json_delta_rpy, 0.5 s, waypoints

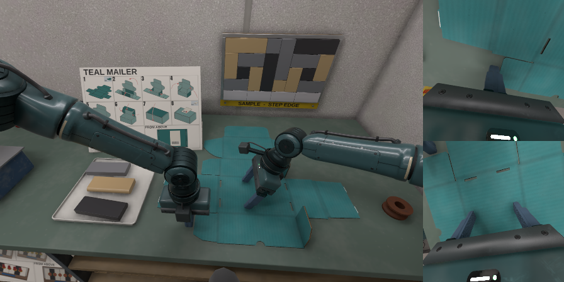R 489 -83 888, 1 38 -92, 100 -1 1, 84. L 388 78 882, 1 0 -100, -1 -100 0, 0. Base. Camera 113 5 1381, 77 4 -63, 5 -100 0

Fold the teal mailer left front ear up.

{"right": {"position": {"x": 0.9, "y": 0.1, "z": -6.0}, "rotation": {"roll": -0.1, "pitch": -0.4, "yaw": -0.3}}, "left": {"position": {"x": -0.2, "y": -11.3, "z": 11.7}, "rotation": {"roll": -0.1, "pitch": 0.0, "yaw": 0.5}}, "base": {"forward": -0.1, "left": 0.0, "turn_left": 0.0}}
